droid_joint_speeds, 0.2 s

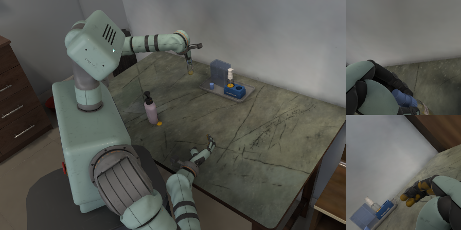R joints 25 32 -67 118 100 47 -11, 381 50 88, 28 96 5, 96 -28 0, 43, tips -22 21 90, 18 76 105, 4 77 105. L joints 48 79 -34 101 78 -113 142, 551 478 148, 18 2 -98, -30 -95 -7, 13, tips 13 -25 104, 17 -51 105, 3 -51 105. Torso joints 184. Base. Camera 88 -700 887, 21 74 -64, 92 -38 -14

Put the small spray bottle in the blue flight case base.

[0.00, 0.00, 0.00, 0.00, 0.00, 0.00, 0.00, 0.48, 0.000, 0.000, 0.000, 0.000, 0.000, 0.000, 0.000, 0.000, 0.000, 0.39, -0.32, -0.06, -0.01, -0.19, 0.01, -0.65, 1.00, 0.000, 0.000, 0.000, 0.000, 0.000, 0.000, 0.000, 0.000, 0.000, 0.000, 0.000, 0.000, 0.00]
